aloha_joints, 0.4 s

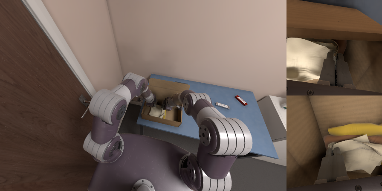R joints -13 30 77 44 44 18 -120, 483 -40 865, 21 27 -94, -98 0 -22, 3. L joints -13 36 61 61 66 14 -143, 485 41 866, 22 -28 -94, 97 -1 23, 7. Torso joints 814. Base. Camera 13 17 1679, 55 14 -82, 24 -97 0
[-0.228, 0.630, 1.057, 1.062, 1.146, 0.241, -2.488, 0.07, -0.231, 0.529, 1.336, 0.767, 0.769, 0.319, -2.087, 0.03, 0.814, 0.000, 0.000, 0.000]

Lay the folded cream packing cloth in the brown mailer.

[-0.225, 0.656, 1.059, 1.024, 1.150, 0.238, -2.494, 0.06, -0.226, 0.559, 1.347, 0.719, 0.795, 0.312, -2.111, 0.05, 0.814, 0.000, 0.000, 0.000]
